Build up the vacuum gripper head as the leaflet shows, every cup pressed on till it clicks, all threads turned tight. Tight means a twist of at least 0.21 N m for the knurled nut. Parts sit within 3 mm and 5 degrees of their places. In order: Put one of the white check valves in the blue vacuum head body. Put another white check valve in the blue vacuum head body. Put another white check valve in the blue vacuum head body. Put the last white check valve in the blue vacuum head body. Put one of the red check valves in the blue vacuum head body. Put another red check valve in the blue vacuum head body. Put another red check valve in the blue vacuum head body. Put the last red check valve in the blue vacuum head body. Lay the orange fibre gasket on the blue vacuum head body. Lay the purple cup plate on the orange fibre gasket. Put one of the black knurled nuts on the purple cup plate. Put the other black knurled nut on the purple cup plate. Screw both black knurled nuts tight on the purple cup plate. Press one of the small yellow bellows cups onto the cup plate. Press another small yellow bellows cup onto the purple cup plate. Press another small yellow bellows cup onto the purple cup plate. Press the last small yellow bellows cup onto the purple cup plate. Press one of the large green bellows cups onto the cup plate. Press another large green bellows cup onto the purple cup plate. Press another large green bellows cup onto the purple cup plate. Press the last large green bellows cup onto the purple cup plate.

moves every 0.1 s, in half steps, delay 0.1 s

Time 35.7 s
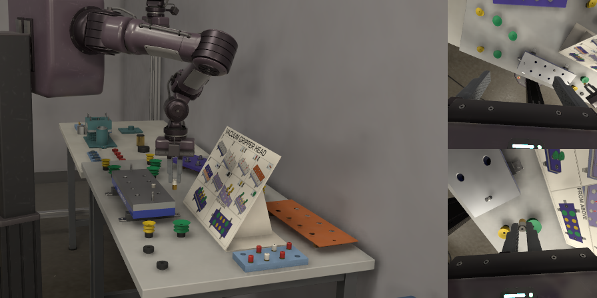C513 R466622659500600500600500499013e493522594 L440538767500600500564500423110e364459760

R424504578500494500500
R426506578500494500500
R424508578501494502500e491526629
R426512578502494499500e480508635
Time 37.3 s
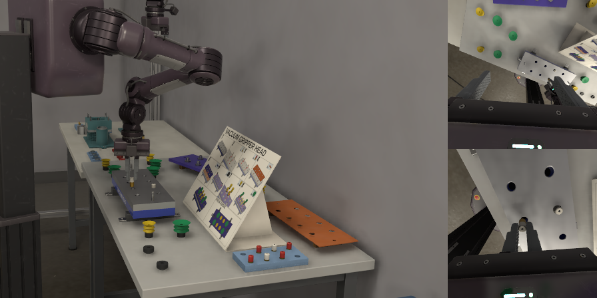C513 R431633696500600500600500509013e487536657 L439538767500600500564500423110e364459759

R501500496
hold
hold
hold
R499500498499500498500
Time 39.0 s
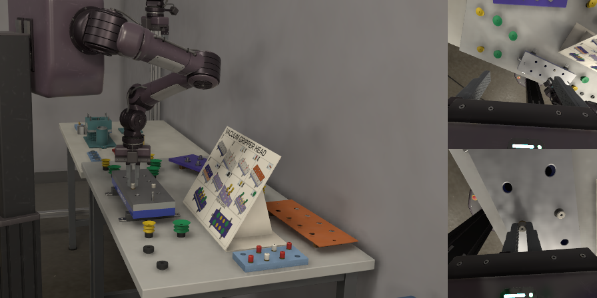C513 R432639696500600500600500509013e486539657 L439538767500600500564500423110e364459759

R499508498
R499498498
hold
hold
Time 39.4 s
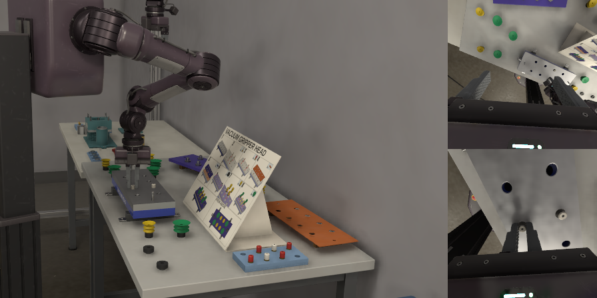C513 R431640695500600500600500509013e486539657 L439538767500600500564500423110e364459759

hold
hold
hold
R499500498500500500511
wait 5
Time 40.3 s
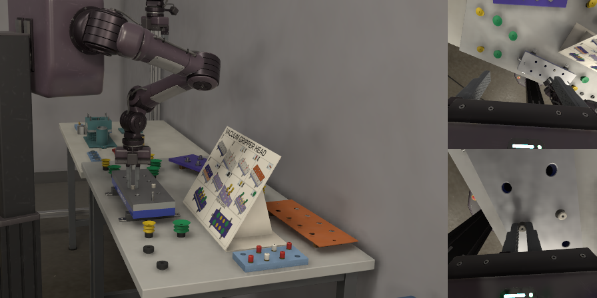C513 R432640696500600500600500509013e486539657 L439538767500600500564500423110e364459759

hold
hold
R497498497
R497486497
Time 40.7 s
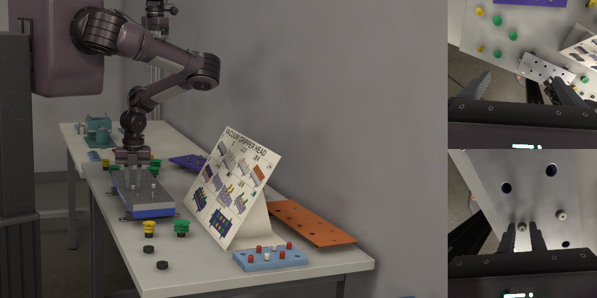C513 R432640696500600500600500509024e486539657 L439538767500600500564500423110e364459759

R499468498
R510458488
R523454469500504500504
R541460449500508500500
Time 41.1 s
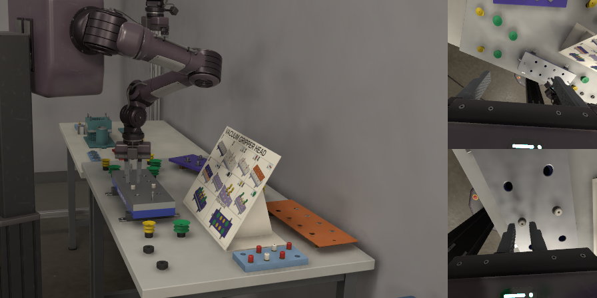C513 R432634695500600500600500509024e487536655 L439538767500600500564500423110e364459759

R558472430500510500500
R567482419500512500500e539466395
R568488416500514500500e529466385
R568490416500512500500e517470375
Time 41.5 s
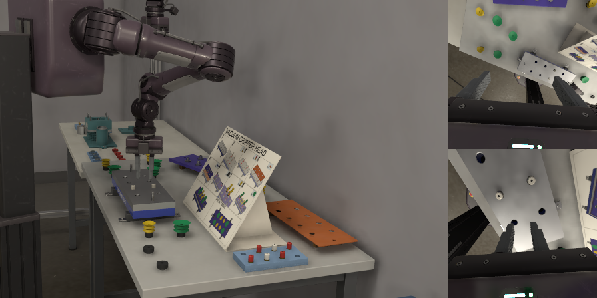C513 R444628681500600500600500501028e496530637 L439538767500600500564500423110e364459759

R568494418500512500500e503472372
R568496418500514500500e488472372
R567496419499514498500e477476377
R568498418499512498500e466476381
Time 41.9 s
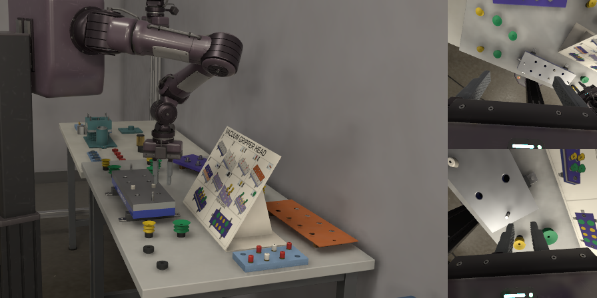C513 R460626663500600500600500491028e497523608 L440538767500600500564500423110e364459759

R568500418500512500500
R569500420500512500500
R571500419500510500500
R570502422500508500500
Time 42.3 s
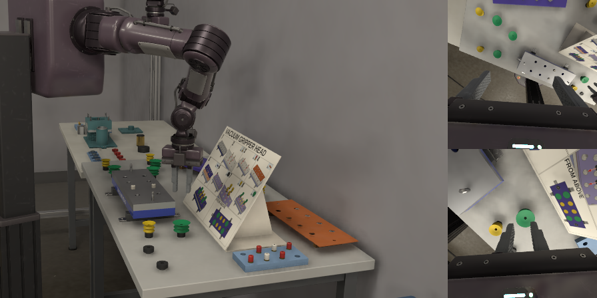C513 R476626645500600500598500482028e487518582 L440538767500600500564500423110e364459760

R570504424499508498500
R571504426497508499500
R573506425498506501500
R574508429
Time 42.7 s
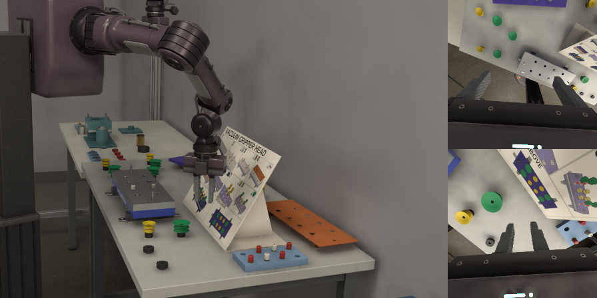C513 R493627628500600500597500476028e476517568 L440538767500600500564500423110e364459760

R574512429
R578514432499498498500
R581518437499496498500
R580522439499492498500
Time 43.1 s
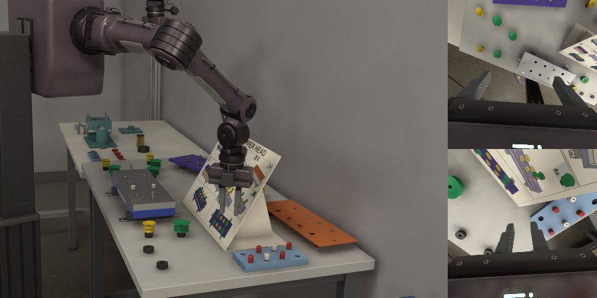C513 R510630612500600500597500475028e473516565 L440538767500600500564500423110e364459760

R581524441499490498500
R572526447499492498500
R557528458499494498500
R535520473499496498500
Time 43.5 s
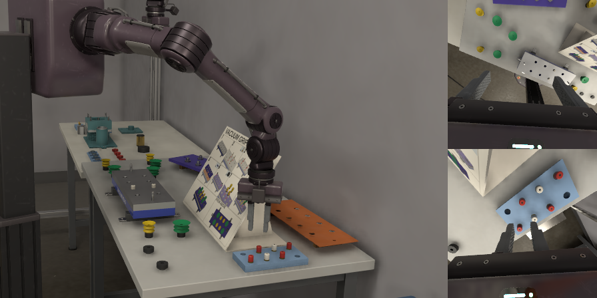C513 R529636599500600500598500481028e478518570 L440538767500600500564500423110e364459760

R511506490
hold
hold
R498498501500500500500
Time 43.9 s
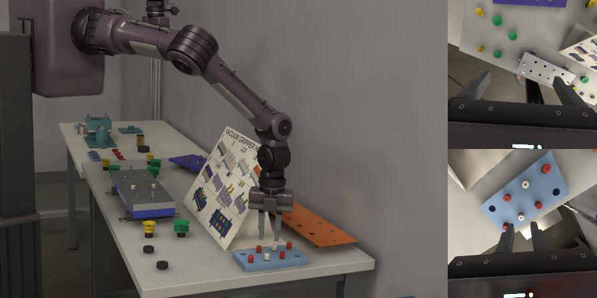C513 R534639595500600500599500483028e481519573 L440538767500600500564500423110e363459760

hold
R498506501
R494530502
R494552502501500502500
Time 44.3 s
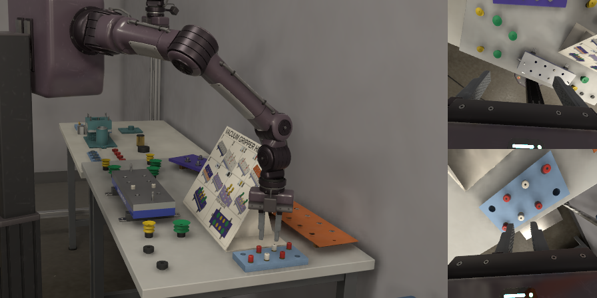C513 R534640595500600500599500483028e481520574 L440538767500600500564500423110e364459760

R496552501e525518540
R496540501
R498518501
R495504498
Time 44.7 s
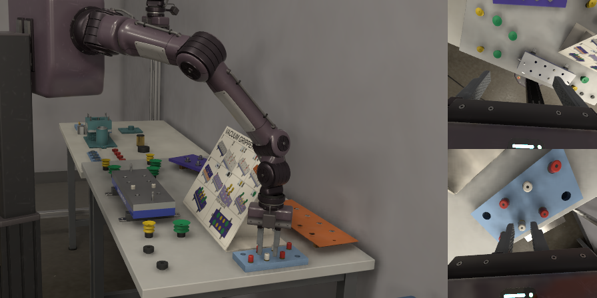C513 R533651596499600500599501483028e486524581 L440538767500600500564500423110e364459760

hold
R496496499499500498480
hold
hold
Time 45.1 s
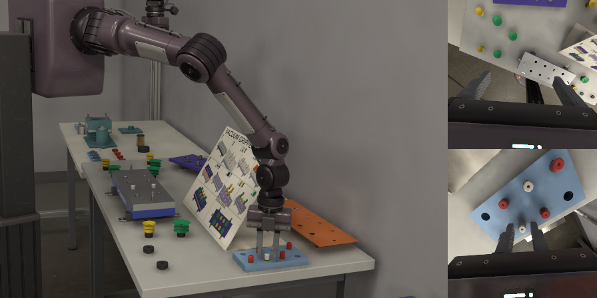C513 R533651595500600500599500483028e486524581 L440538767500600500564500423110e363459760

hold
hold
hold
hold
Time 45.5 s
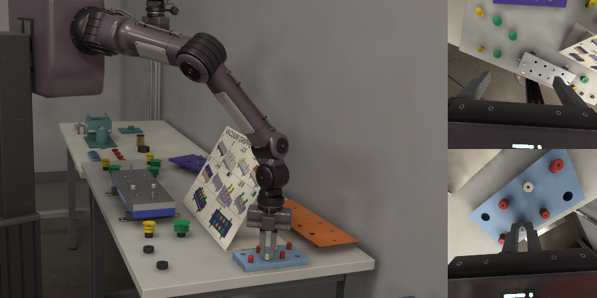C513 R533651596500600500599500483013e486524581 L440538767500600500564500423110e364459760

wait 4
R496496501
hold
hold
R496496501
R496484501
R498470501
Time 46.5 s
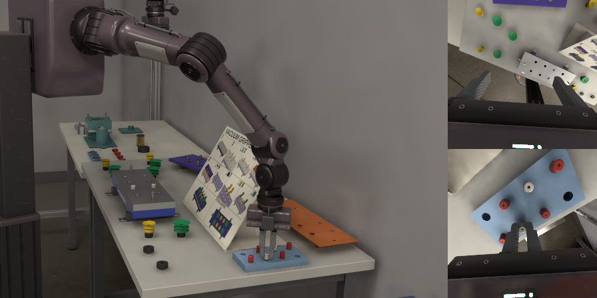C513 R533651596500600500599500483013e486524581 L440538767500600500564500423110e364459760

R498460501
R492452503
R475448513
R452450526
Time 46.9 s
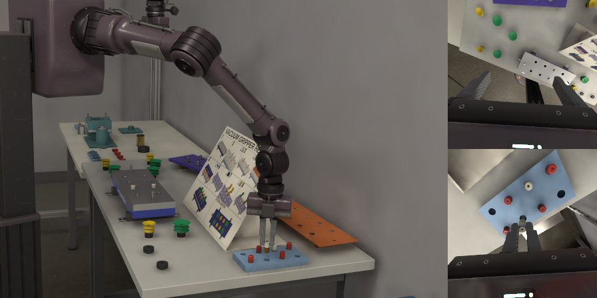C513 R532642596500600500599500483013e483520576 L440538767500600500564500423110e364459760

R431454538
R415458547
R413464559
R419472569
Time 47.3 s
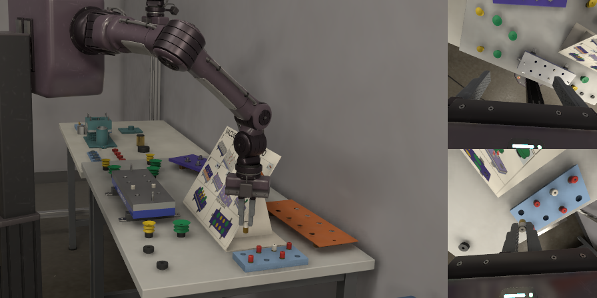C513 R517632605500600500599499483013e474517566 L440538767500600500564500423110e364459760

R423480576
R427484581
R431484586
R436486589
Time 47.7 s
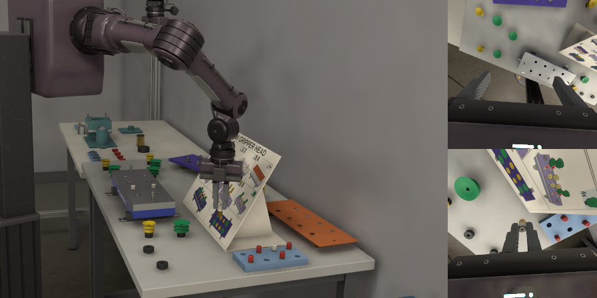C513 R500628623500600500599500483013e474516566 L440538767500600500564500423110e364459760

R435488587
R436488589e555508563
R437490592e561506580
R442490593e560506589
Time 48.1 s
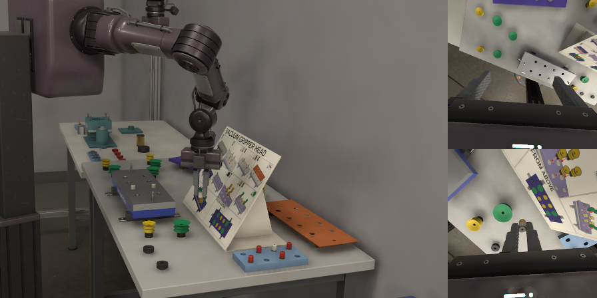C513 R486625642500600500599500483013e483518576 L440538767500600500564500423110e364459760

R439490592501500502500e553508600
R442490593e545512607
R442492593
R442494593
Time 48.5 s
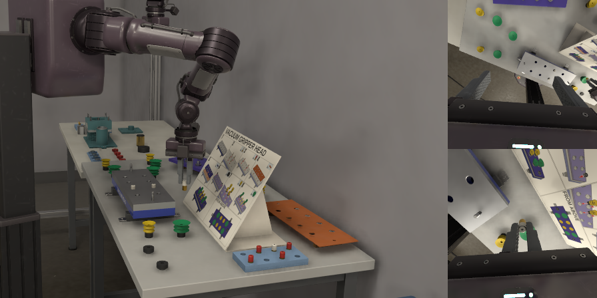C513 R474624663499600500599500483013e495520598 L440538767500600500564500423110e364459759

R442494593
R444496594
R444498592e494514619
R442500593e484514616
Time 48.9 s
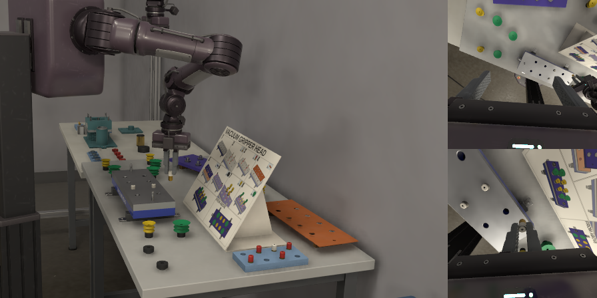C513 R461623684499600500599501483013e498525624 L440538767500600500564500423110e364459759

R444504594e474516611
R443510590e465518604
R445518590e458520596
R449526584
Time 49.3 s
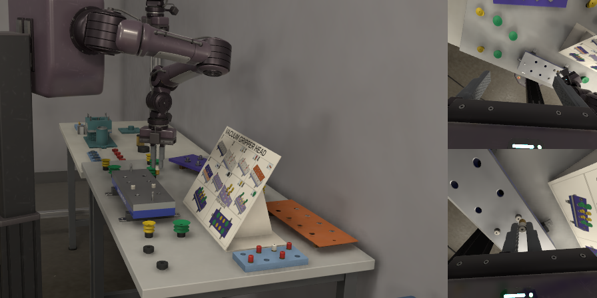C513 R449625705499600500599501483013e493528649 L439538767500600500564500423110e364459759

R462538560
R477542536
R490526514
R498508501
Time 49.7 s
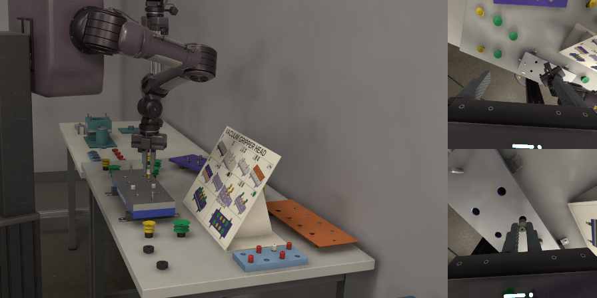C513 R441633718499600499599501483013e483534664 L439538768500600500564500423110e364459760

hold
hold
hold
hold
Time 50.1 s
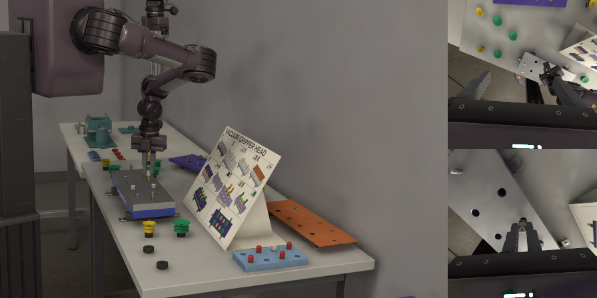C513 R441634718499600500599501483013e483535664 L439538767500600500564500423110e364459760

hold
R501500496
hold
R501498496
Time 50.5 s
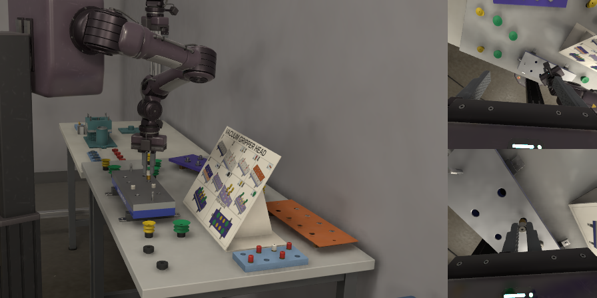C513 R441634718499600500599501483013e483535664 L439538767500600500564500423110e364459760

hold
hold
R501500496
R502502495499500498500
R501504496
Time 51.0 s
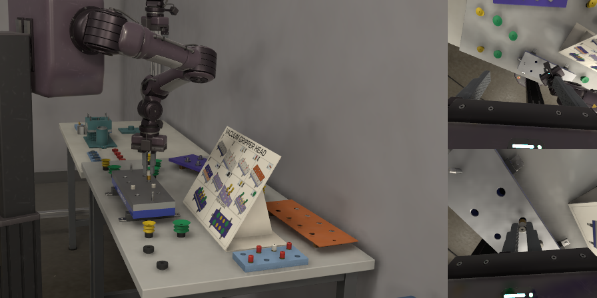C513 R442634718499600500599500483013e483535664 L439538767500600500564500423110e364459760

R499506496
R499510496
R499510496502500499500
R499510498
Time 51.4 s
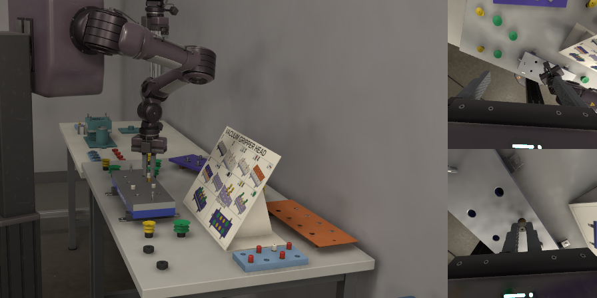C513 R442636717500600500599500483013e482536664 L439538767500600500564500423110e364459760

R501512496
R501510497
R501510497
R501510496
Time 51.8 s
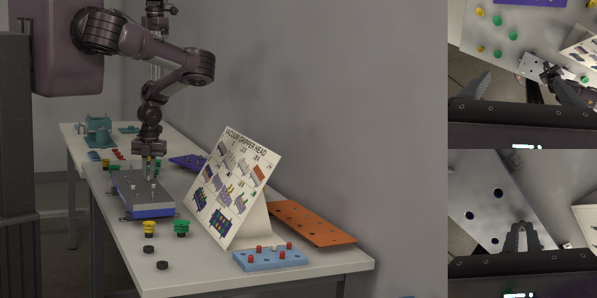C513 R442638717500600500599500483013e482537664 L439538767500600500564500423110e364459760

R501510496
R501508496
hold
hold
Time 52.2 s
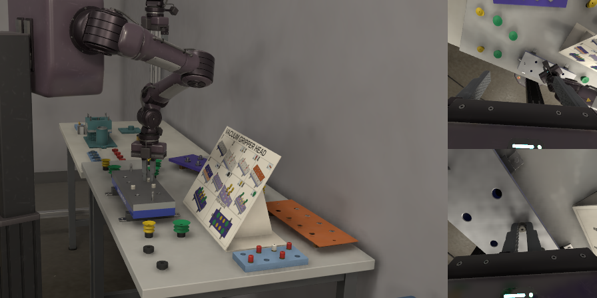C513 R442640717500600500599500483013e481539664 L439538767500600500564500423110e364459760

R501500496500500500511
hold
hold
R499500498
hold
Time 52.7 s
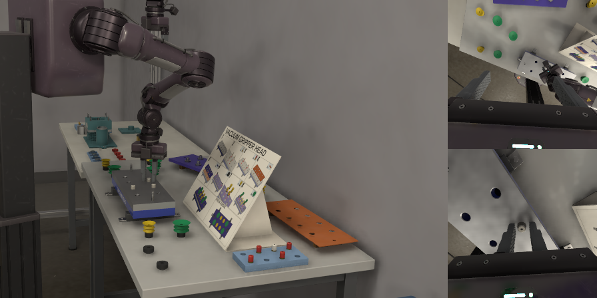C513 R442640717500600500599500483024e481539664 L439538767500600500564500423110e364459760

hold
R499488498
R499470498
R507458485
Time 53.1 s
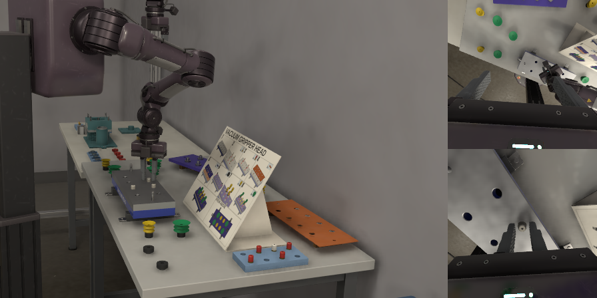C513 R442639717500600500599500483024e481538664 L439538767500600500564500423110e364459760

R521458463e530472470
R536464440500502500504e539470450
R548472421e545472429
R556480412
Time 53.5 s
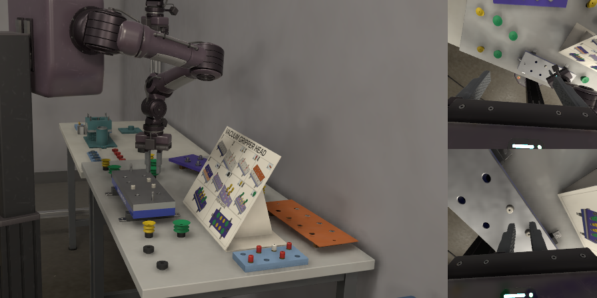C513 R448630708500600500598500483024e488533657 L439538767500600500564500423110e364459760

R557482410
R555484410498502501500
R555488410
R555490410e512474398
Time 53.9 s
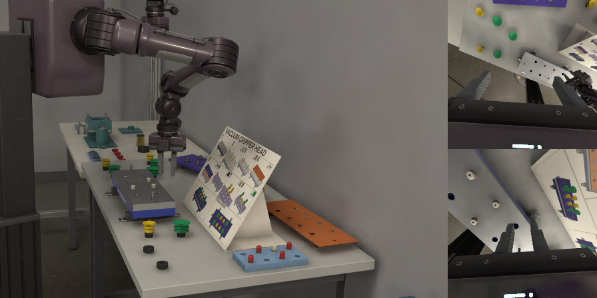C513 R461626689500600500598500482028e497528635 L440538767500600500564500423110e363459759

R556490412e505472394
R555490410500502500500e493476392
R555490410e484476391
R555490410
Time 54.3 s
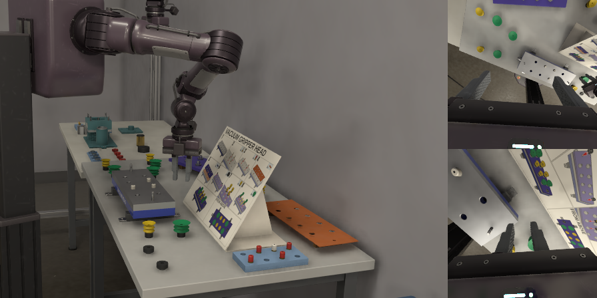C513 R474624669500600500598500481028e498522610 L440538767500600500564500423110e364460759

R556492412499502498500
R558492411
R558492413
R556492414
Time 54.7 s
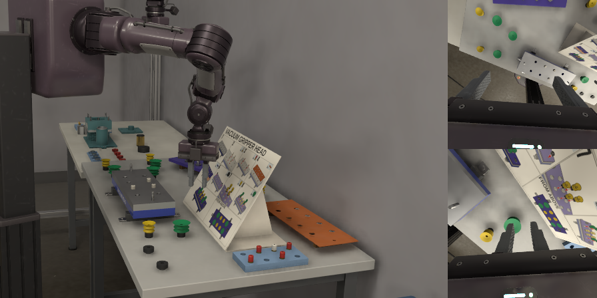C513 R487623649500600500598500480028e490518586 L440538767500600500564500423110e364459759

R558492413
R559494415
R559494415
R559496415500498500500
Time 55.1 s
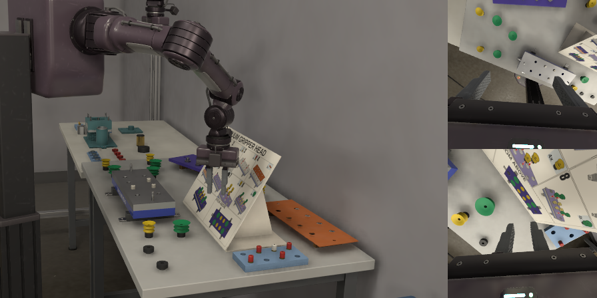C513 R501621630500600500598500480028e478517570 L440538767500600500564500423110e364459759

R562496418
R565500421499496498500
R571506426499492498500
R571514438498484501500
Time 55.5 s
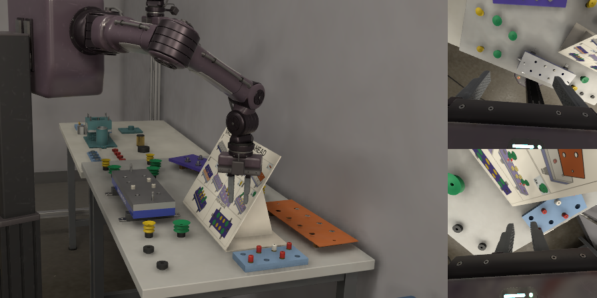C513 R516622612500600501599500483028e471516564 L440538767500600500564500423110e364460759

R569520461498476501500
R560526485499470498500
R546532505499464498500
R536534517499464498500e545506548
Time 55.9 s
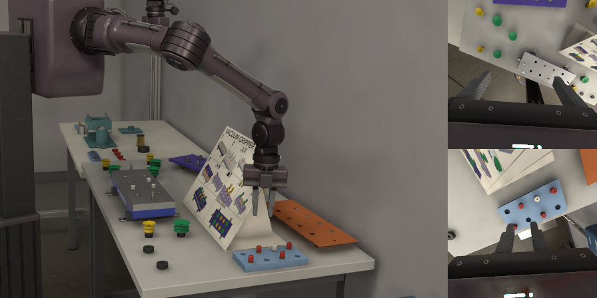C513 R531627604500600500600500503028e477517569 L440538767500600500564500423110e364460760

R531534523499464498500e545506554
R530532525501466497500
R521538522500472500500
R514530514499482498500
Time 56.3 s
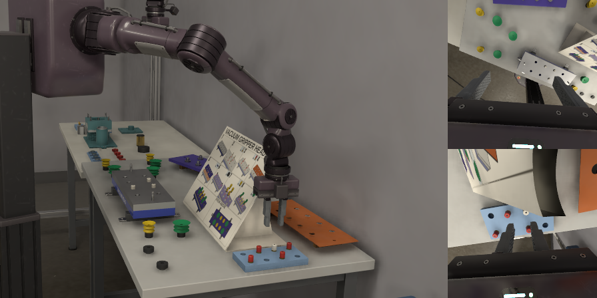C513 R538636610500600500596500529028e486519580 L440538767500600500564500423110e364459760

hold
hold
R496496499
R496498501500500500500
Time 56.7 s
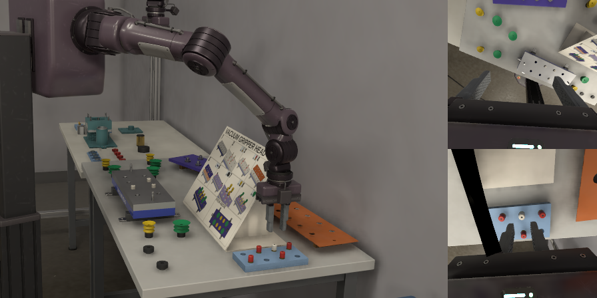C513 R540639611500600500594500534028e488520584 L440538767500600500564500423110e363459760

hold
hold
hold
hold
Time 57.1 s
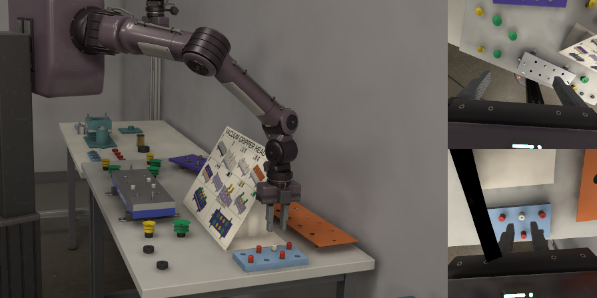C513 R540639611500600500594500535028e488521584 L440538767500600500564500423110e364459760

R496496499
hold
R496496501
hold
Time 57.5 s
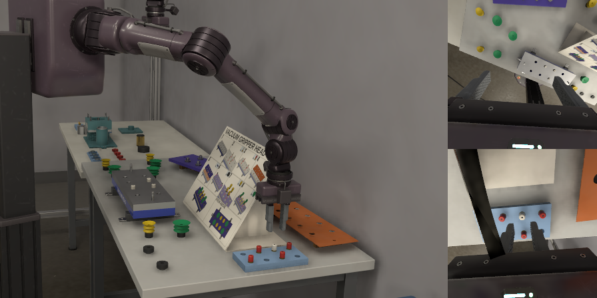C513 R540639611500600500594500535028e488520584 L440538767500600500564500423110e364459760

hold
R496520501
R496540501
R496542499
R496534501
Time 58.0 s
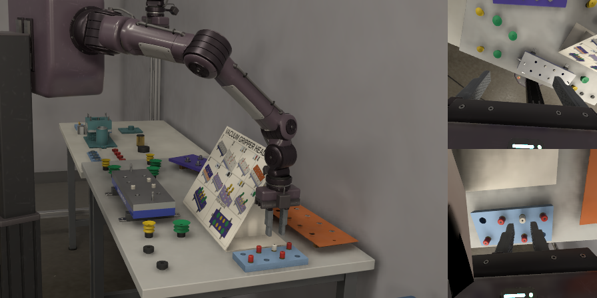C513 R539643611500600500594500534028e489523586 L440538767500600500564500423110e364459760

R496528501
R498524501
R496512499
R496502499
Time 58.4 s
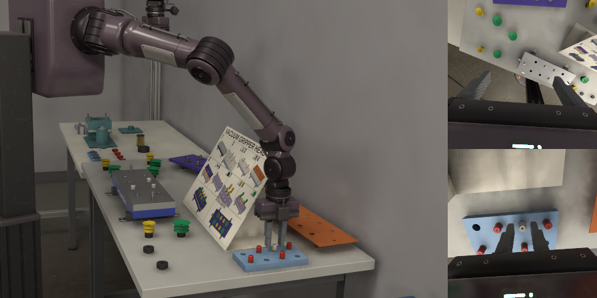C513 R539651611500600500594500535028e491526590 L440538767500600500564500423110e364459760

hold
R498496501500500500480
R498496501
hold
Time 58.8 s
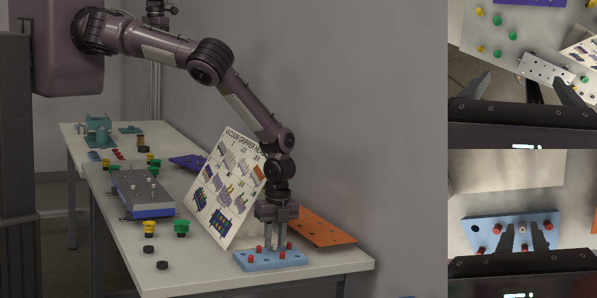C513 R539651611500600500594500534028e491527590 L440538767500600500564500423110e363459760

hold
hold
hold
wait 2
R496484499
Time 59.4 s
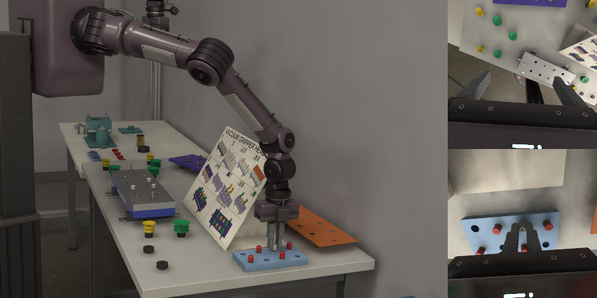C513 R539651611500600500594500534013e491527590 L440538767500600500564500423110e364459760

R496470499
R498458501
R495450498
R483444483500506500500
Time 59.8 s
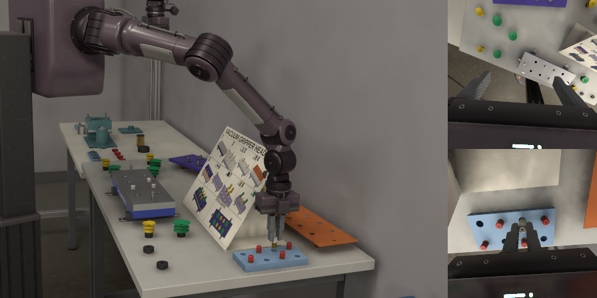C513 R539644611500600500594500534013e490524587 L440538767500600500564500423110e364459760

R471442466500512500500
R455446450500518500500
R439452448500522500500
R425462474501520502500
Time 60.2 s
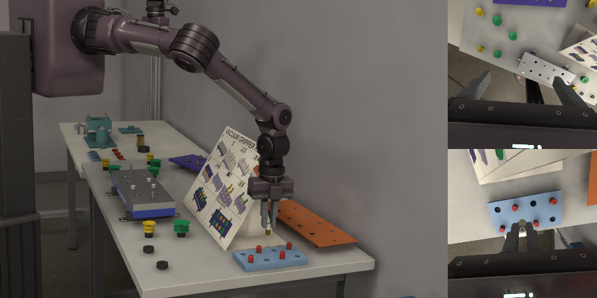C513 R532633603501600500597499524013e482518574 L440538767500600500564500423110e363459760

R416474509501514502500
R417486542
R419494563
R424496574
